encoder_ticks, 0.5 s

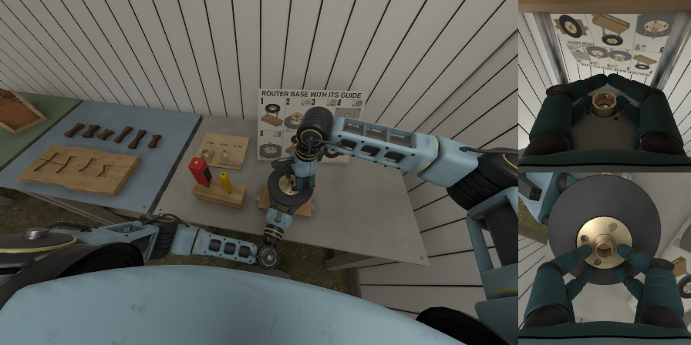R joints 80 29 -90 105 -100 88 -129, 420 -58 170, -1 0 -100, 90 43 -1, 31, tips 18 -23 131, 19 24 131, -19 23 131, -19 -23 131. L joints 23 17 -96 90 -77 -79 19, 408 -40 111, 97 -21 11, 21 98 0, 0, tips 18 10 127, 19 -4 125, -19 -24 131, -19 23 131. Torso joints 815. Base. Head 10 57. Camera 122 12 652, 53 10 -84, 17 -98 0
2956,2380,1025,3244,915,3047,575,31,18,-23,131,19,24,131,-19,23,131,-19,-23,131,2313,2239,961,3075,1167,1149,2264,0,18,10,127,19,-4,125,-19,-24,131,-19,23,131,815,0,0,2048,2163,2697

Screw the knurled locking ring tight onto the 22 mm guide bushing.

2969,2361,1011,3216,923,3036,227,31,18,-23,131,19,23,131,-19,22,131,-19,-22,131,2313,2239,961,3075,1167,1149,2264,0,18,9,126,19,-3,124,-19,-2,123,-19,1,123,815,0,0,2048,2161,2697
